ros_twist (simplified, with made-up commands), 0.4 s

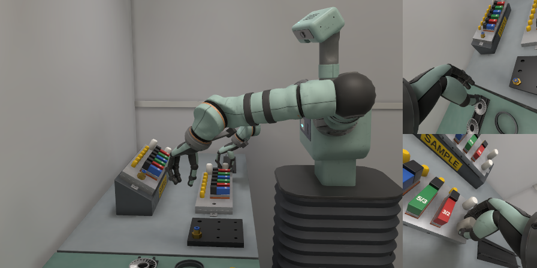R 353 -218 54, 0 -1 -100, 96 -29 0, 22, tips 13 21 105, 19 55 105, 3 56 106. L 452 398 218, 0 0 -100, -86 51 0, 25, tips 13 -21 105, 18 -58 105, 3 -58 105. Base. Camera 344 1320 549, 7 -97 -22, -100 -7 0

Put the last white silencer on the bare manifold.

right_twist: {linear: {x: -0.003, y: -0.004, z: 0.000}, angular: {x: 0.02, y: 0.01, z: 1.58}}
right_gripper: {position: 0.033}
right_thumb: {thumb_x: 0.001, thumb_y: -0.011, thumb_z: 0.000}
right_index: {index_x: -0.002, index_y: 0.017, index_z: 0.000}
right_middle: {middle_x: 0.000, middle_y: 0.013, middle_z: 0.000}
left_twist: {linear: {x: 0.000, y: -0.001, z: 0.000}, angular: {x: 0.00, y: 0.00, z: 0.00}}
left_gripper: {position: 0.025}
left_thumb: {thumb_x: 0.000, thumb_y: 0.000, thumb_z: 0.000}
left_index: {index_x: 0.000, index_y: 0.000, index_z: 0.000}
left_middle: {middle_x: 0.000, middle_y: 0.000, middle_z: 0.000}
cmd_vel: {linear: {x: 0.000, y: 0.000}, angular: {z: 0.000}}
